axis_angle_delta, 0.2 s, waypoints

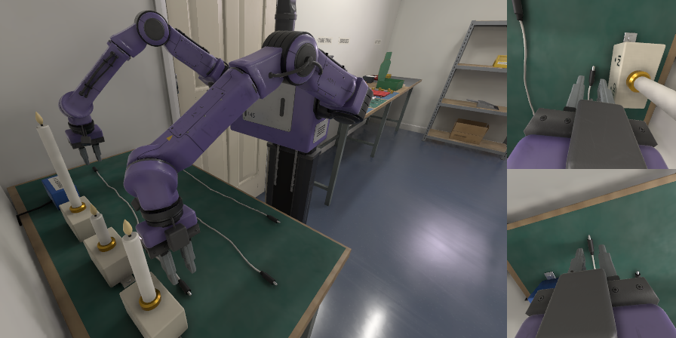R 514 -494 52, -3 -21 -98, -99 13 0, 28. L 612 136 51, 4 21 -98, 98 -19 0, 28. Base. Camera 773 421 456, -70 -51 -49, -60 80 3

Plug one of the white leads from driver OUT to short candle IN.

right position: 0.1 -0.1 -0.1; rotation: -0.20 -0.36 -0.91 0.7
left position: 0.1 0.0 0.0; rotation: 0.01 -0.13 0.99 0.8
base: 0.0 0.0 0.0
